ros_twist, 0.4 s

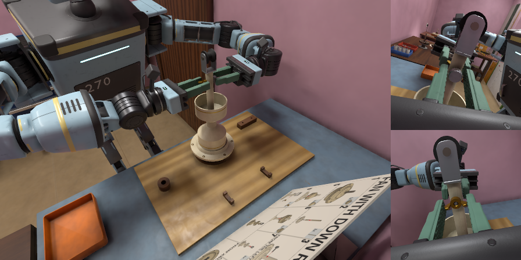R 492 113 305, 23 97 1, 97 -23 7, 32. L 503 162 307, -23 -97 5, -96 23 12, 26. Base. Camera 854 -229 575, -58 48 -66, 69 72 -7

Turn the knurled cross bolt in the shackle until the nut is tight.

right_twist: {linear: {x: 0.000, y: 0.001, z: 0.000}, angular: {x: -0.24, y: -0.98, z: 0.00}}
right_gripper: {position: 0.000}
left_twist: {linear: {x: 0.001, y: 0.000, z: -0.002}, angular: {x: 0.48, y: 2.02, z: 0.00}}
left_gripper: {position: 0.026}
cmd_vel: {linear: {x: 0.000, y: 0.000}, angular: {z: 0.000}}
